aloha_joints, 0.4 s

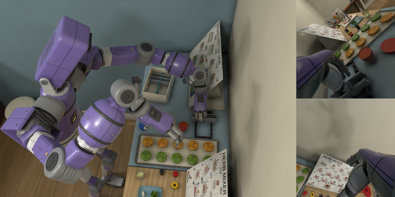R joints 132 28 -74 83 -100 100 -127, 520 -86 509, 0 0 -100, 100 0 0, 96, tips 15 -12 123, 21 106 124, 4 106 125, -13 107 122. L joints 80 46 -78 49 127 -60 -97, 573 301 55, 19 -6 -98, -22 97 -11, 13, tips 15 -33 125, 23 -60 126, 6 -61 126, -10 -40 66. Torso joints 503. Base. Camera 717 -549 1395, -27 53 -81, 93 35 -8
[1.402, 0.809, -1.353, 0.854, 2.212, -1.054, -1.687, 0.14, 0.015, -0.033, 0.125, 0.023, -0.060, 0.126, 0.006, -0.061, 0.126, -0.010, -0.040, 0.066, 2.311, 0.485, -1.298, 1.455, -1.752, 1.739, -2.211, 1.00, 0.015, -0.012, 0.123, 0.021, 0.106, 0.124, 0.004, 0.106, 0.125, -0.013, 0.107, 0.122, 0.503, 0.000, 0.000, 0.000]

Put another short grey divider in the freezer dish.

[1.372, 0.782, -1.334, 0.800, 2.223, -1.056, -1.736, 0.14, 0.015, -0.033, 0.125, 0.023, -0.061, 0.126, 0.006, -0.061, 0.125, -0.010, -0.040, 0.066, 2.312, 0.482, -1.298, 1.453, -1.752, 1.739, -2.211, 1.00, 0.015, -0.012, 0.123, 0.021, 0.106, 0.124, 0.004, 0.106, 0.125, -0.013, 0.107, 0.122, 0.503, 0.000, 0.000, 0.000]
